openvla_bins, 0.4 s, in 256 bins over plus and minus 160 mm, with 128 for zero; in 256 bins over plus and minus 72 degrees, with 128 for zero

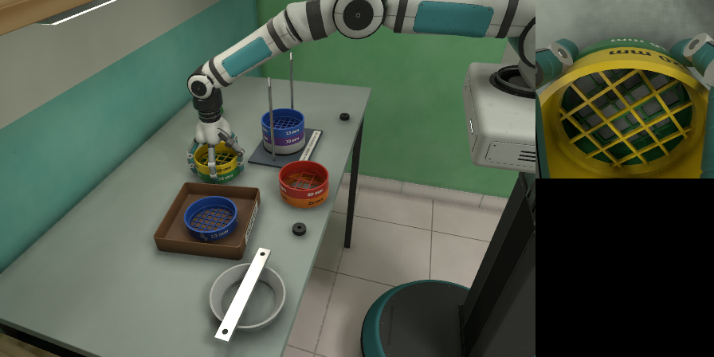R -144 -46 1117, 6 78 62, -94 -17 30, 122, tips 0 -70 147, 66 -22 147, 40 55 147, -41 54 147, -65 -22 147. Camera 671, -6 -79 -61

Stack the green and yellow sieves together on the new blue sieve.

135 113 108 128 128 128 172 128 128 128 128 128 128 128 128 128 128 128 128 128 128 128
